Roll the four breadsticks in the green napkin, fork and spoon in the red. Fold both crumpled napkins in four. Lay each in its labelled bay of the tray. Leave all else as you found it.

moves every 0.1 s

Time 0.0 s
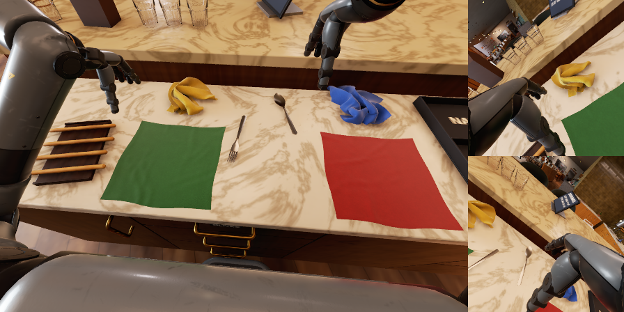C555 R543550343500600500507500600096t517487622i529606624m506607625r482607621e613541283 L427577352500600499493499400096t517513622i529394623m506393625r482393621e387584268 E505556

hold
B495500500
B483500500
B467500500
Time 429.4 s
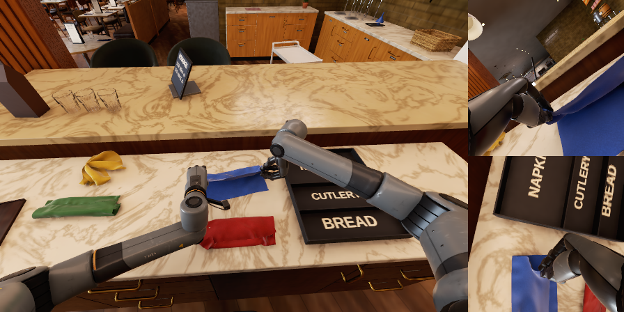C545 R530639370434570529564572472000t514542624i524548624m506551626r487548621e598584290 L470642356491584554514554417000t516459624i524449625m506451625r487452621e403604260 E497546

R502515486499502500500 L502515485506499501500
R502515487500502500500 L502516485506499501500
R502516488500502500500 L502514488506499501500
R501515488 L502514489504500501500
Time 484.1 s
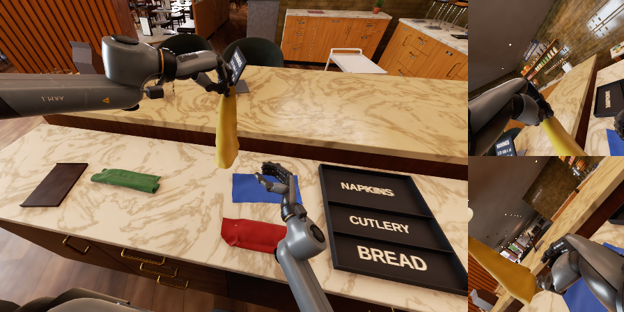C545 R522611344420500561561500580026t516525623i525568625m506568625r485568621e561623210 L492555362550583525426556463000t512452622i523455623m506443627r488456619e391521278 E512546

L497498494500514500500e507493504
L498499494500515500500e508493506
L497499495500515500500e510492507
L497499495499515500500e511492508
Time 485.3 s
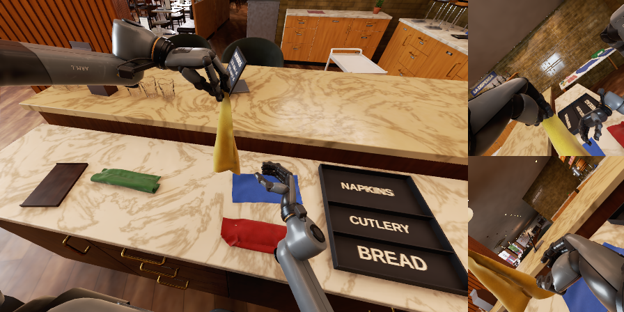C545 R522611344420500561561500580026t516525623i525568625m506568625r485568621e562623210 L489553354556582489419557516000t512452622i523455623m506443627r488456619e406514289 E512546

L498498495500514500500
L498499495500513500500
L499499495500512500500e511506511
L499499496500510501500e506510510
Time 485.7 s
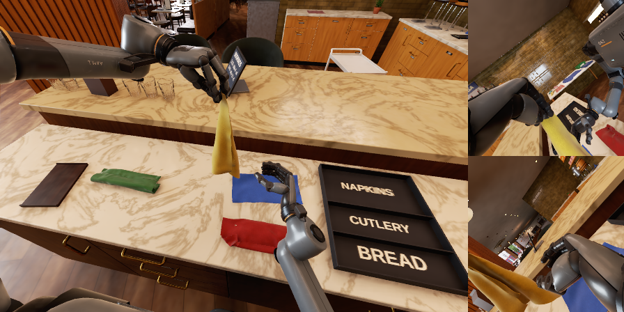C545 R522611344420500561561500580026t516525623i525568625m506568625r485568621e561623210 L488552351553582479424557532000t512452622i523455623m506443627r488456619e411515294 E512546

L499499497500507501500e502511508
L499500498
L499500499499501500500
hold
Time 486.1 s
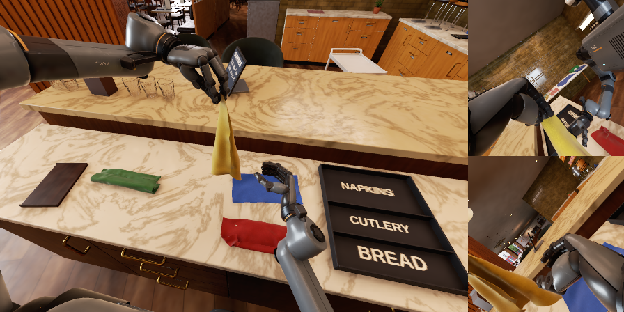C545 R522611344420500561561500580026t516525623i525568625m506568625r485568621e562623209 L488552350551583475426556536000t512452622i523455623m506443627r488456619e412518296 E512546

hold
hold
hold
hold
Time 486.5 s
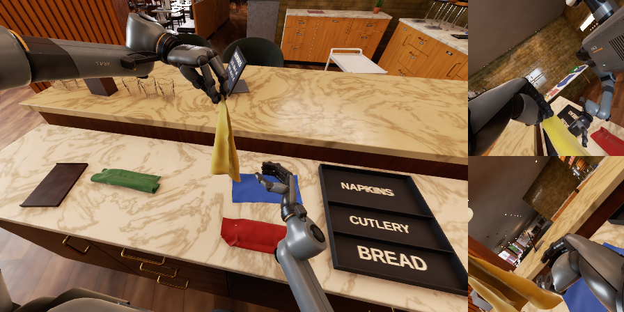C545 R522611344420500561561500580026t516525623i525568625m506568625r485568621e561623210 L488552350551582475426557536000t512452622i523455623m506443627r488456619e412518296 E512546

L501501500
hold
hold
hold
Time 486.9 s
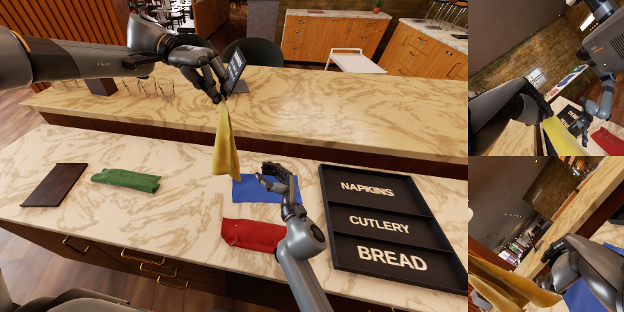C545 R522611344420500561561500580026t516525623i525568625m506568625r485568621e561623210 L488552350551582475426557536000t512452622i523455623m506443627r488456619e412518296 E512546

hold
hold
hold
hold
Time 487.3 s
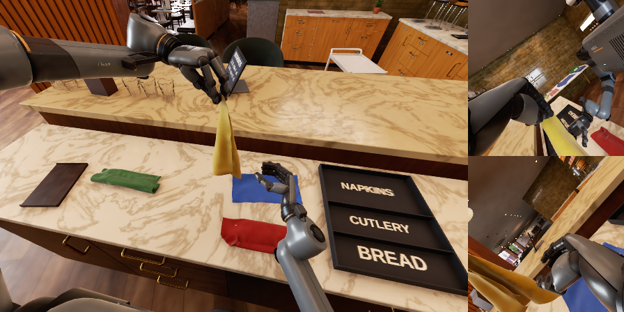C545 R522611344420500561561500580026t516525623i525568625m506568625r485568621e562623210 L488552350551582475426557536000t512452622i523455623m506443627r488456619e412518296 E512546

hold
hold
hold
hold
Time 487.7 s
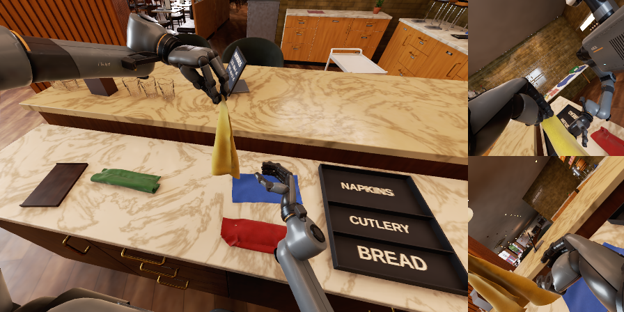C545 R522611344420500561561500580026t516525623i525568625m506568625r485568621e561623210 L488552350551582475426557536000t512452622i523455623m506443627r488456619e412518296 E512546

hold
hold
hold
hold
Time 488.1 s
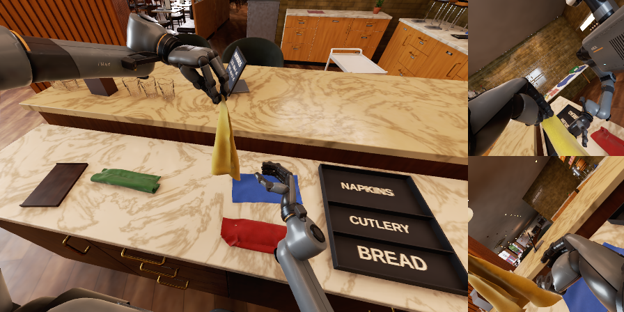C545 R522611344420500561561500580026t516525623i525568625m506568625r485568621e561623210 L488552350551582475426557536000t512452622i523455623m506443627r488456619e412518296 E512546

hold
hold
hold
hold
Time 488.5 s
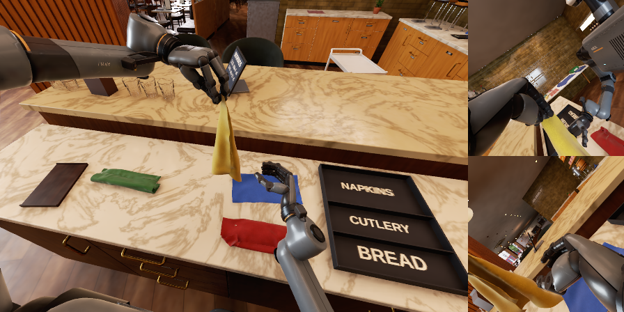C545 R522611344420500561561500580026t516525623i525568625m506568625r485568621e561623210 L488552350551582475426557536000t512452622i523455623m506443627r488456619e412518296 E512546

hold
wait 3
Re492500497
hold
Re490500497
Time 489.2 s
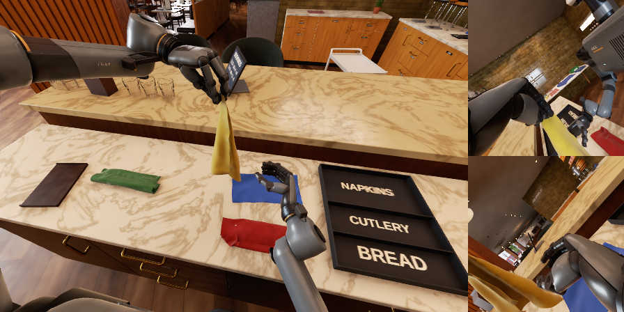C545 R522611344420500560560500580026t516525623i525568625m506568625r485568621e559623209 L488552350551582475426557536000t512452622i523455623m506443627r488456619e412518296 E511546

hold
Re489499497
Re487499497
Re487499497
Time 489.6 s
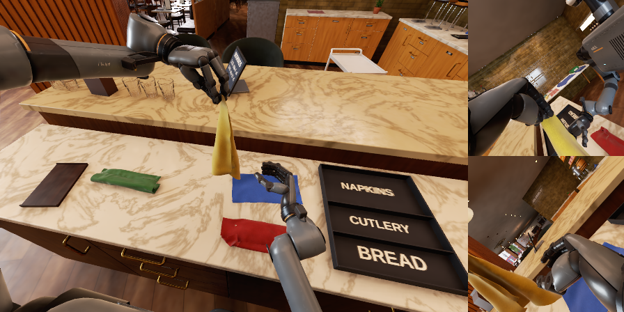C545 R522611344420500561561500580026t516525623i525568625m506568625r485568621e555622208 L488552350551582475426557536000t512452622i523455623m506443627r488456619e412518296 E512546

Re487499497
Re485499497
Re483498498
Re482498498
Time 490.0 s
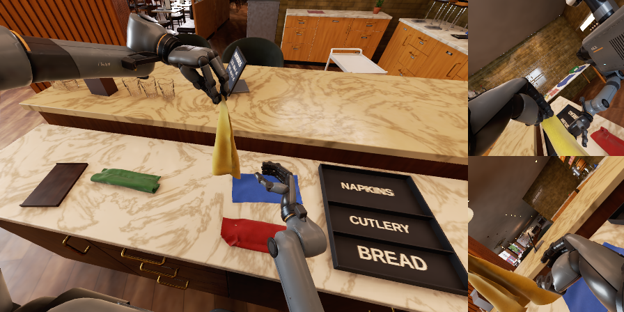C545 R522611344421500561561500579026t516525623i525568625m506568625r485568621e549622207 L488552350551582475426557536000t512452622i523455623m506443627r488456619e412518296 E512546

hold
hold
hold
hold
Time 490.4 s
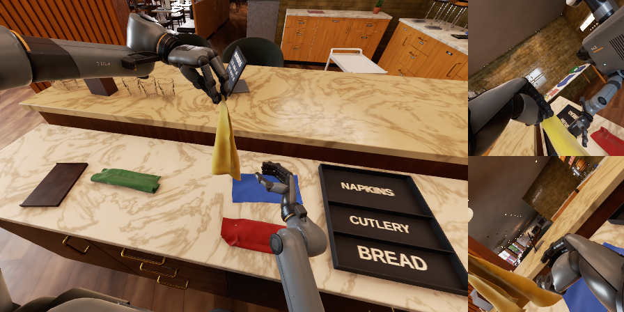C545 R522611344421500561561500579026t516525623i525568625m506568625r485568621e546621206 L488552350551582475426557536000t512452622i523455623m506443627r488456619e412518296 E512546

hold
hold
hold
hold
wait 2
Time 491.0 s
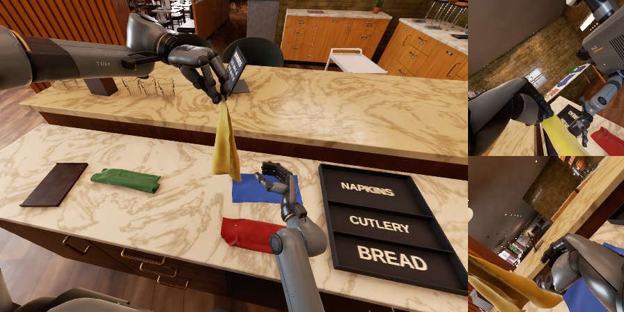C545 R522611344421500561561500579026t516525623i525568625m506568625r485568621e546621206 L488552350551582475426557536000t512452622i523455623m506443627r488456619e412518296 E512546

Re508501501
Re516502502
Re518502502
Re516501502
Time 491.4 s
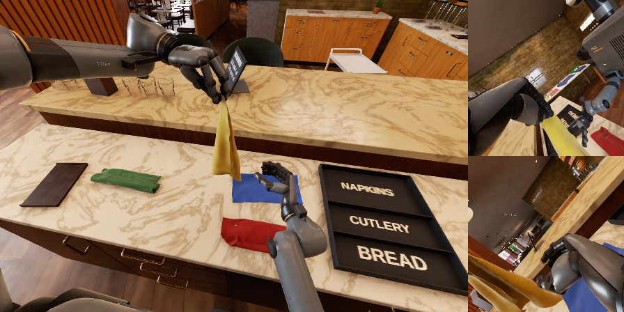C545 R522611344421500561561500579026t516525623i525568625m506568625r485568621e551622207 L488552350551582475426557536000t512452622i523455623m506443627r488456619e412518296 E512546

Re514501502
Re512501502
Re511501502
hold
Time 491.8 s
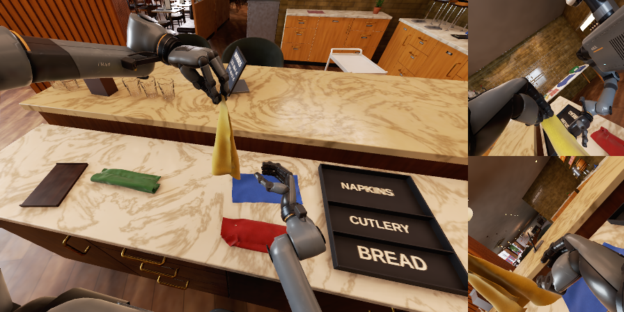C545 R522611344421500561561500579026t516525623i525568625m506568625r485568621e557623208 L488552350551582475426557536000t512452622i523455623m506443627r488456619e412518296 E512546

Re509500502
hold
Re508500502
hold
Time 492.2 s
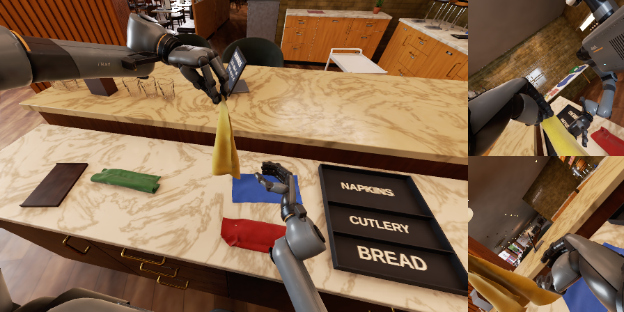C545 R522611344421500561561500579026t516525623i525568625m506568625r485568621e560623209 L488552350551582475426557536000t512452622i523455623m506443627r488456619e412518296 E511546

R499500499m500499500r500498500e506500502 L500499499
R497496499t501506499i500497499m500498499e504500502 L500496500
R494495499t501500500i500499500m500499500e502500501 L500493500
R492492499500501501500t501506499i500497499m500498499e500500502 L500490500
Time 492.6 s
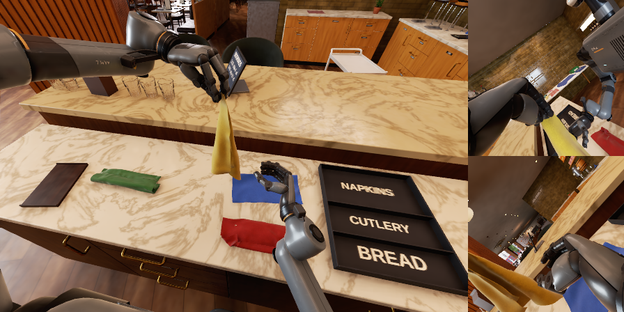C545 R521610343421500561561500579022t517528623i525566624m506567624r486567621e562623210 L488551350551582475426557536000t512452622i523455623m506443627r488456619e412517296 E512546

R490490498t501510498i500495499m500497499e501501502 L500487500e499501500
R488488498t501513497i499493499m500496499e501501503 L500485500501500500500
R488488498500501500500t499496501i500503501m500501501e502501503 L500486500
R488488497i500504501m500502501e501500504 L500485500
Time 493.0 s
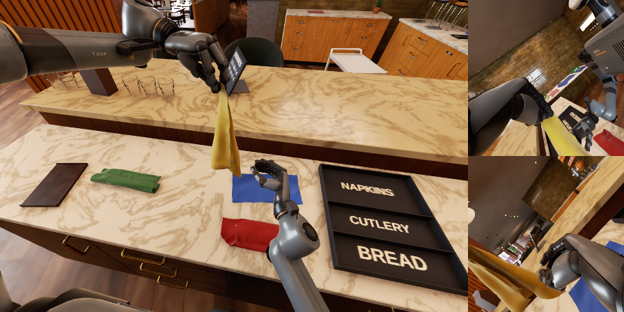C545 R516605343422500562562500578010t518537621i525561624m506564624r486567621e562623211 L488545350551583475426556536000t512452622i523455623m506443627r488456619e412517295 E512546

R487488497500501500500e500500504 L500485500
R487488498t500496501e499501505 L500485500e501501501
R488488498501501500500e499501505 L500486500e500503501
R489490498e499501505 L500487500e500502501
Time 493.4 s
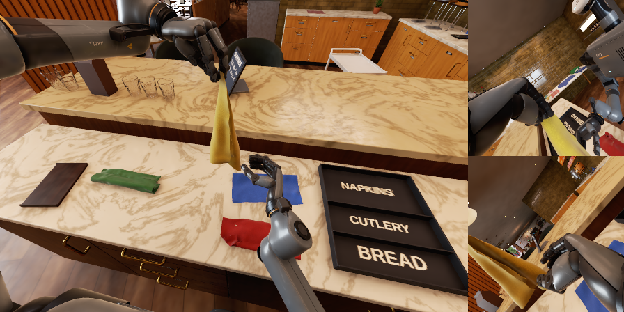C545 R510600342422500563563500578022t517527623i525566624m506566624r486566621e562623213 L488539350551583475426556536000t512452622i523455623m506443627r488456619e412517296 E511546

R490491499500501500500e498500504 L500488500
R493493499e498500504 L500492499
R495495499 L500495499
hold
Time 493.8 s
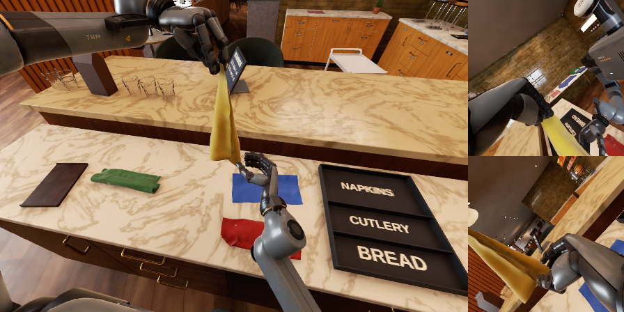C545 R507597341423500564564500577022t517527623i525566624m506566624r486566621e561623214 L488535350551583475426556536000t512452622i523455623m506443627r488456619e412516296 E512546

L500499500
hold
hold
hold
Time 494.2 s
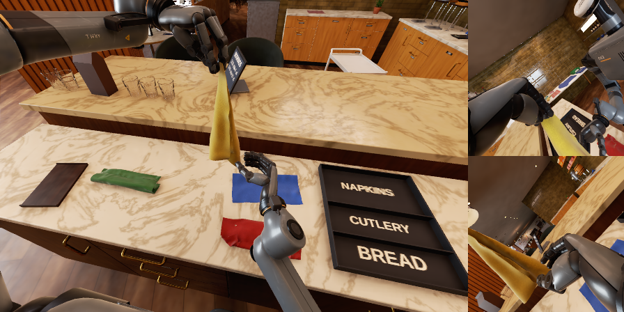C545 R507597341423500564564500577022t517527623i525566624m506566624r486566621e561623214 L488535350551583475426556536000t512452622i523455623m506443627r488456619e412516295 E512546

hold
hold
hold
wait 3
R498500500
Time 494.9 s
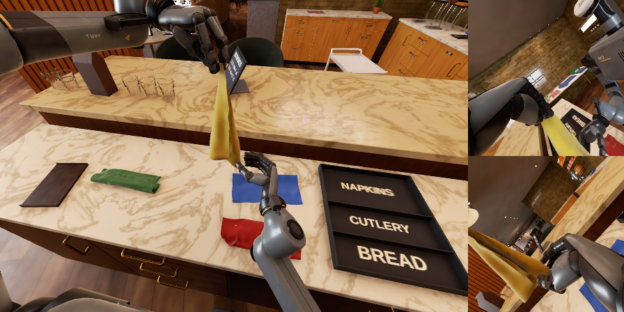C545 R507597341423500564564500577022t517527623i525566624m506566624r486566621e561623214 L488535350551583475426556536000t512452622i523455623m506443627r488456619e412516295 E512546

R495501501500499500500
R492502502500498500500
R489502503500497500500
R488502503
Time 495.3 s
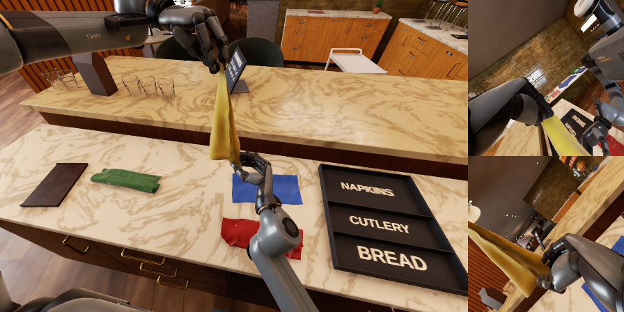C545 R503598342421500561561500579022t517527623i525566624m506566624r486566621e560624216 L488535350551583475426556536000t512452622i523455623m506443627r488456619e412516295 E512546

R487501503500499500500
R486500503
R486499503
R487500503e493501506
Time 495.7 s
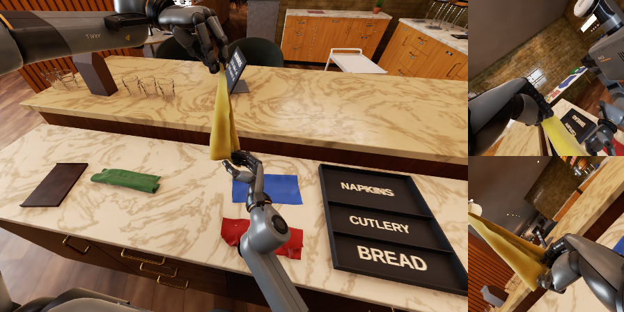C545 R498598343421500561561500579022t517527623i525566624m506566624r486566621e555624218 L488535350551583475426556536000t512452622i523455623m506443627r488456619e412516295 E512546

R488500502e494501506
R490499502e494500504
R493500501e494500502
R497500500e497500501
